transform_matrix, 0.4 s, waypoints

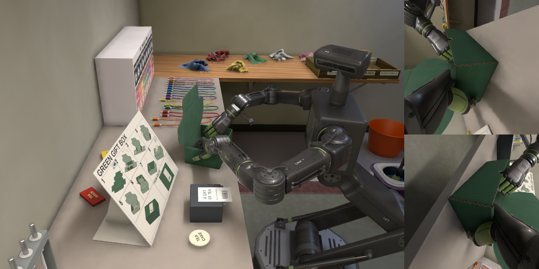R 531 -110 21, 67 -19 -72, 12 98 -15, 5, tips 13 38 123, 21 58 123, 4 58 123, -12 59 121, -27 63 109. L 553 114 32, 71 -5 -70, 11 99 4, 17, tips 12 -37 122, 21 -70 125, 4 -67 124, -13 -68 122, -28 -70 109. Base. Camera 295 1264 804, 17 -86 -49, -98 -21 2
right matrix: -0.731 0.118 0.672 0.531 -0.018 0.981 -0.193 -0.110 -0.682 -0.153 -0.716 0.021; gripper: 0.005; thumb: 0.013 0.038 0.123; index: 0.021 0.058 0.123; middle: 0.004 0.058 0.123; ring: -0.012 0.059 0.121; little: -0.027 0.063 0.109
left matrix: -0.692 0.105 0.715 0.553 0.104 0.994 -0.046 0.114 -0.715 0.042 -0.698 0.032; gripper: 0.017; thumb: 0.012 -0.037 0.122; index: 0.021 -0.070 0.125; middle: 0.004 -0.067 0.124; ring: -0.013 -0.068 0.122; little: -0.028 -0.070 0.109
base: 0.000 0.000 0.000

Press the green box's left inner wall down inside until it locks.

right matrix: -0.713 0.102 0.694 0.532 -0.031 0.984 -0.176 -0.109 -0.701 -0.147 -0.698 0.009; gripper: 0.001; thumb: 0.019 0.067 0.110; index: 0.020 0.051 0.121; middle: 0.004 0.056 0.123; ring: -0.012 0.059 0.120
left matrix: -0.674 0.103 0.731 0.553 0.209 0.976 0.056 0.111 -0.708 0.190 -0.680 0.017; gripper: 0.002; thumb: 0.018 -0.061 0.112; index: 0.020 -0.058 0.122; middle: 0.005 -0.060 0.122; ring: -0.013 -0.067 0.122; little: -0.028 -0.068 0.109
base: 0.000 0.000 -0.001
